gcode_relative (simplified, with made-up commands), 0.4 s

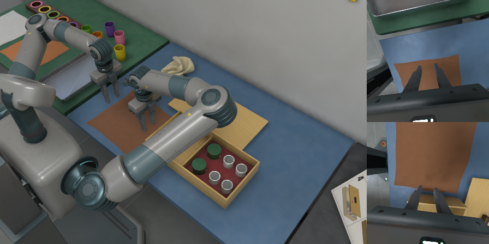R 447 -59 66, 0 0 -100, 100 -4 0, 40. L 456 172 66, -1 0 -100, 100 -4 -1, 41. Base. Camera -131 -754 1153, 48 42 -77, 65 -76 -1

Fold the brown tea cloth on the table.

T1 G91 G1 X-0.6 Y-1.5 Z-36.6 A-0.1 B0.1 C-0.5 S39.6
T2 G91 G1 X-1.4 Y-1.0 Z-35.6 A0.2 B-0.3 C0.0 S41.3
